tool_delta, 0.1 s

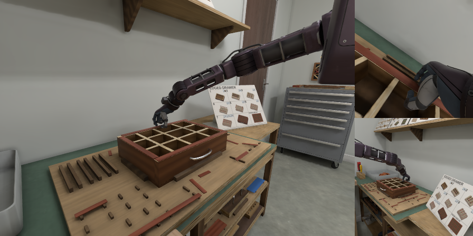R -82 227 707, -13 98 -12, -69 0 72, 17, tips 14 19 90, 14 60 91, 5 36 62, -8 34 56, -18 33 50. Base. Camera 322, 0 25 97, 100 0 0

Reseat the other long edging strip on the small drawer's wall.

R500500500500500500499t500502500i500497500m500500500r500500500l500500499 B500500500
